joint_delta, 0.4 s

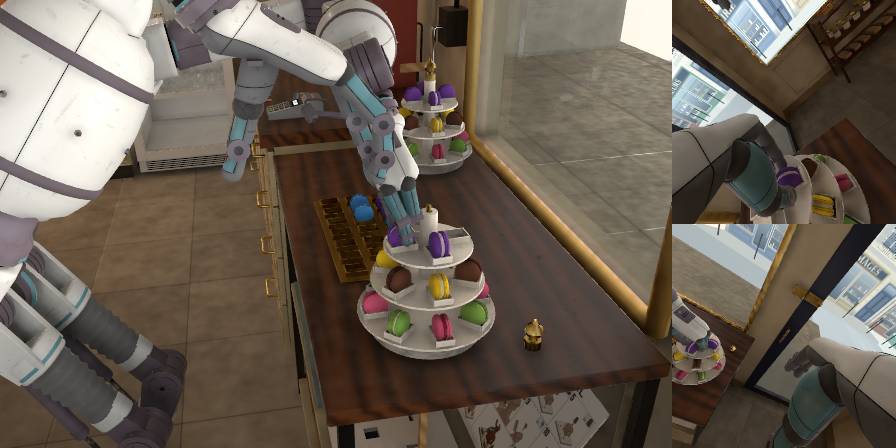R joints 56 80 23 114 87 -107 20, 503 -547 1302, -1 0 -100, 100 1 -1, 119, tips 21 -14 152, 30 130 154, 6 130 155. L joints 126 14 -92 104 76 -55 16, 636 -251 1061, 20 5 -98, -23 97 0, 15, tips 21 -33 153, 23 -83 155, 9 -54 83. Torso joints 427. Base. Camera 532 -1166 1563, 0 88 -47, 100 -2 -4

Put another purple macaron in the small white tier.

R502502500499502500500500t500500500i500500500m500500500 L526502513496533489489499t501499500i500501500m500500505 T498 B500500500
